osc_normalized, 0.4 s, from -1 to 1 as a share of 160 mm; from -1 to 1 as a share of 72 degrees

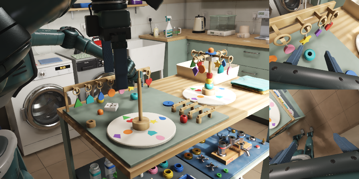R 339 -271 1237, 0 0 -100, 0 -100 0, 110. L 582 462 952, 35 67 -66, 89 -46 0, 64. Base. Camera 252 -735 1372, 25 91 -34, 96 -28 -5

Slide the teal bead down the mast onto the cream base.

[0.000, 0.000, 0.000, 0.000, 0.000, 0.000, -1.00, -0.011, 0.085, -0.125, 0.027, -0.015, 0.019, -0.17, 0.000, 0.000, 0.000]
